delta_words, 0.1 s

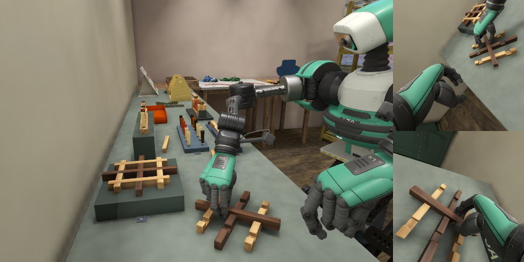R 63 373 505, 2 100 -4, -44 -2 -90, 11, tips 15 32 124, 23 59 125, 6 58 125, -10 43 56, -22 42 51. L 213 266 309, 0 100 0, 99 0 -14, 27, tips 15 -26 124, 23 -68 126, 6 -67 125, -10 -40 66, -21 -39 60. Base. Camera 396, 0 31 95, 100 1 0

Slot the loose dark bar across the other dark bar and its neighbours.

R down 3 tipaway 0 close 11t501515496i499493497m500492497r500500500l500500500 L right 0 open 1t500500500i500500500m500500500r500499499l499500499 B500500500
